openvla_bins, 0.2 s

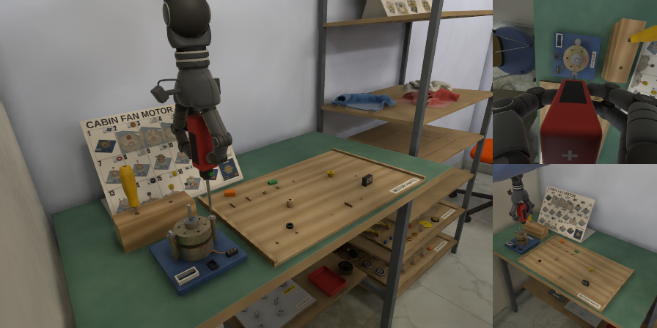R -86 -12 609, 5 92 40, -62 -28 73, 35, tips 0 -32 158, 15 26 160, -15 25 160. Base. Camera 445, -7 -92 -39

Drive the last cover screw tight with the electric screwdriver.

128 125 127 128 128 128 34 128 128 128 128 128 128 128 128 128 128 128 128
